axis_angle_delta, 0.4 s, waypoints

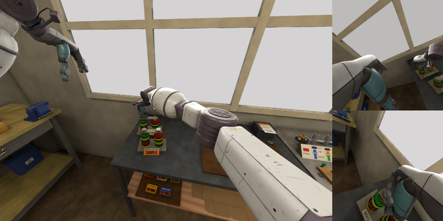R 912 261 149, 0 0 -100, 83 55 0, 9, tips 19 37 134, 31 79 136, 9 55 88. L 669 461 530, 0 0 -100, -99 -17 0, 119, tips 22 14 152, 30 -130 154, 6 -130 154. Base. Camera 171 9 662, 85 9 -52, 10 -99 0

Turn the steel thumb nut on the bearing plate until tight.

right position: 0.0 0.0 -0.1; gripper: 1.3; thumb: 0.6 -0.3 -0.1; index: -0.4 0.4 -0.1; middle: 0.0 0.0 -0.1
left position: 0.0 0.0 0.0
base: 0.0 0.0 0.0
